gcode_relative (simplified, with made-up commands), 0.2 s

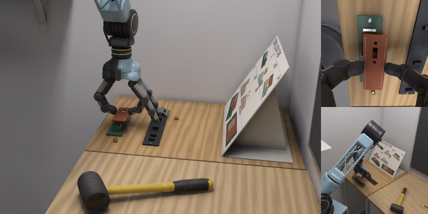R 629 115 46, 3 -1 -100, 94 -33 3, 34, tips 0 -30 158, 30 105 171, 0 27 160, -30 105 171. Camera 405 -1407 604, 21 92 -33, 98 -20 4

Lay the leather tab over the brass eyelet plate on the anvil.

G91 G1 X-2.8 Y2.8 Z-0.1 A0.0 B0.0 C0.0 S18.7
